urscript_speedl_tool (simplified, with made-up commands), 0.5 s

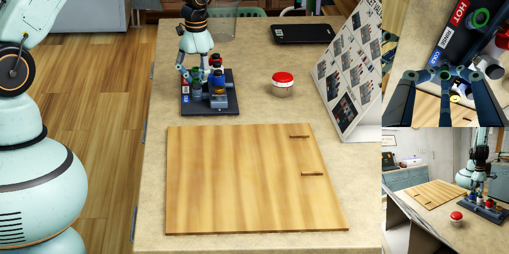R 5 760 1591, 0 100 1, 100 0 2, 20, tips 0 -19 146, 15 8 146, -16 9 146. Base. Camera 1697, -1 50 87, 100 2 0

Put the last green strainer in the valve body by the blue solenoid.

speedl(in_tool([0.000, 0.001, 0.035, 0.00, 0.00, 0.00]), a=5)
rq_move(244)
set_thumb([0.000, -0.017, 0.007])
set_index([0.025, 0.013, 0.013])
set_middle([-0.024, 0.013, 0.014])
set_base([0.000, 0.000, 0.000])
